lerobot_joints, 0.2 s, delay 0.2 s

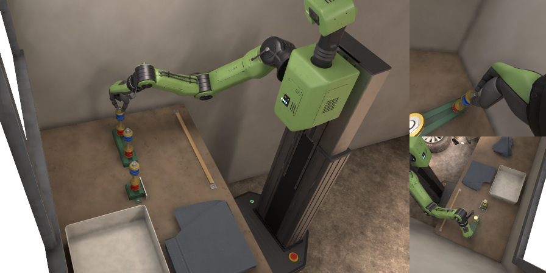R joints 29 31 94 -100 48, 557 -434 982, 1 -1 -100, 53 -85 1, 8, tips 16 30 125, 15 62 126, 7 45 70, -10 42 62. Torso joints 741. Base. Camera 972 683 2109, -41 -55 -73, -86 50 11
{"j1.pos": 28.7, "j2.pos": 31.5, "j3.pos": 94.4, "j4.pos": -99.9, "j5.pos": 48.4, "grip.pos": 9, "thumb_x.pos": 16.5, "thumb_y.pos": 30.4, "thumb_z.pos": 124.8, "index_x.pos": 15.5, "index_y.pos": 62.4, "index_z.pos": 125.9, "middle_x.pos": 6.7, "middle_y.pos": 44.9, "middle_z.pos": 69.7, "ring_x.pos": -10.5, "ring_y.pos": 42.0, "ring_z.pos": 61.7, "t1.pos": 741.4, "forward.pos": 0.0, "left.pos": 0.0, "turn_left.pos": 0.0}

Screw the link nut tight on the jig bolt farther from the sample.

{"j1.pos": 28.7, "j2.pos": 31.5, "j3.pos": 94.4, "j4.pos": -99.9, "j5.pos": 48.4, "grip.pos": 5, "thumb_x.pos": 1.8, "thumb_y.pos": 34.3, "thumb_z.pos": 124.4, "index_x.pos": 29.2, "index_y.pos": 58.9, "index_z.pos": 125.4, "middle_x.pos": 6.7, "middle_y.pos": 44.8, "middle_z.pos": 69.7, "ring_x.pos": -10.4, "ring_y.pos": 42.0, "ring_z.pos": 60.9, "t1.pos": 741.5, "forward.pos": 0.0, "left.pos": 0.0, "turn_left.pos": 0.0}
